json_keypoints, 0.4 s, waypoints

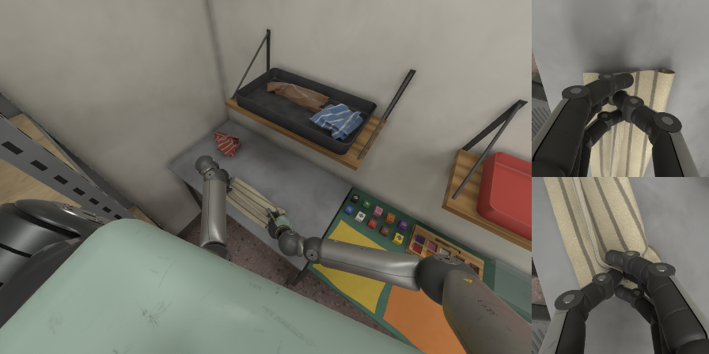R 440 127 49, 53 42 -73, 81 -51 29, 0, tips 0 -6 145, 23 -6 144, 0 10 149, -23 -1 144. L 507 395 48, 25 -5 -97, 93 -28 26, 0, tips 0 1 143, 23 4 144, 0 -13 151, -23 2 144. Base. Head 23 54. Camera 121 29 830, 53 22 -81, 39 -92 0
{"right": {"points": [376.5, 76.0, 137.2, 432.2, 131.8, 46.1, 448.3, 121.5, 51.9], "thumb": [0.0, -6.3, 144.9], "index": [23.0, -5.9, 144.0], "middle": [0.0, 10.4, 148.8], "ring": [-23.0, -1.3, 143.7]}, "left": {"points": [476.8, 401.0, 164.1, 516.4, 392.4, 50.7, 497.9, 397.9, 45.6], "thumb": [0.0, 0.7, 143.5], "index": [23.0, 4.0, 143.6], "middle": [0.0, -13.3, 150.6], "ring": [-23.0, 2.2, 143.8]}, "base": [0.0, 0.0, 0.000], "head": [0.397, 0.950]}

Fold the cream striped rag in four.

{"right": {"points": [368.4, 78.9, 132.5, 424.2, 134.2, 41.3, 440.4, 123.9, 47.2], "thumb": [0.0, 6.1, 138.7], "index": [23.0, -7.1, 143.8], "middle": [0.0, -3.0, 143.7], "ring": [-23.0, -1.6, 143.5]}, "left": {"points": [469.7, 403.2, 159.3, 508.9, 394.7, 45.7, 490.3, 400.3, 40.7], "thumb": [0.0, -9.5, 137.5], "index": [23.0, 4.6, 143.2], "middle": [0.0, 4.5, 143.5], "ring": [-23.0, 1.9, 143.9]}, "head": [0.395, 0.948]}
